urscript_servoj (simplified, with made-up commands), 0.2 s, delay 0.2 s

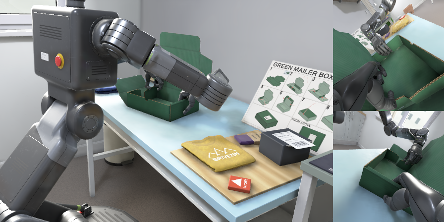R joints 54 41 -61 81 109 -70 -66, 447 -136 787, -15 18 -97, -3 98 19, 4, tips 16 38 123, 20 56 125, 5 57 124, -12 57 121, -27 59 108. L joints 48 29 -41 88 82 -77 -52, 484 87 825, 2 -12 -99, -4 99 -12, 27, tips 16 -18 107, 16 -76 107, 6 -44 74, -10 -41 66, -21 -39 60. Torso joints 262. Base. Camera -557 -943 1253, 70 63 -34, 68 -73 4
right: servoj([0.9487, 0.7139, -1.0661, 1.4156, 1.8965, -1.2304, -1.1557])
right: rq_move(246)
right: set_thumb([0.016, 0.038, 0.123])
right: set_index([0.020, 0.056, 0.125])
right: set_middle([0.005, 0.057, 0.124])
right: set_ring([-0.012, 0.057, 0.121])
right: set_little([-0.027, 0.059, 0.108])
left: servoj([0.8293, 0.5140, -0.7206, 1.5310, 1.4398, -1.3400, -0.9126])
left: rq_move(183)
left: set_thumb([0.016, -0.018, 0.107])
left: set_index([0.016, -0.076, 0.107])
left: set_middle([0.006, -0.044, 0.074])
left: set_ring([-0.010, -0.041, 0.066])
left: set_little([-0.021, -0.039, 0.060])
set_torso([0.262])
set_base([0.000, 0.000, 0.0000])

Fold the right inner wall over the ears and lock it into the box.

right: servoj([1.0427, 0.5833, -1.1335, 1.2032, 1.9053, -1.4227, -1.0563])
right: rq_move(255)
right: set_thumb([0.017, 0.060, 0.114])
right: set_index([0.020, 0.043, 0.119])
right: set_middle([0.005, 0.052, 0.121])
right: set_ring([-0.012, 0.053, 0.119])
right: set_little([-0.027, 0.060, 0.109])
left: servoj([0.8105, 0.5112, -0.7157, 1.5098, 1.4517, -1.3256, -0.9420])
left: rq_move(179)
left: set_thumb([0.016, -0.017, 0.108])
left: set_index([0.016, -0.076, 0.108])
left: set_ring([-0.010, -0.041, 0.067])
set_base([0.000, 0.000, 0.0002])
